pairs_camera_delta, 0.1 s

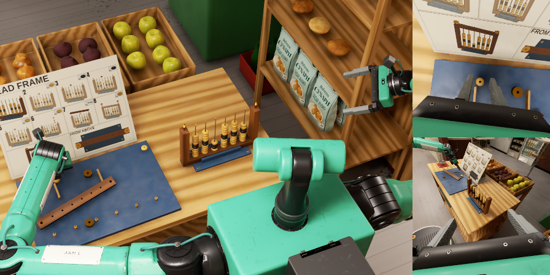R 400 -125 1750, -85 15 51, 11 -89 44, 110. L -471 106 1923, -16 28 94, 94 -25 24, 34. Base. Camera 1588, 2 -66 -75

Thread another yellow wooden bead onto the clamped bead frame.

R: position x=+0 y=+0 z=+0 rotation rx=+0.1 ry=+0.0 rz=+0.0 | L: position x=+0 y=+5 z=+5 | base forward=+0 left=+0 turn_left=+0.0
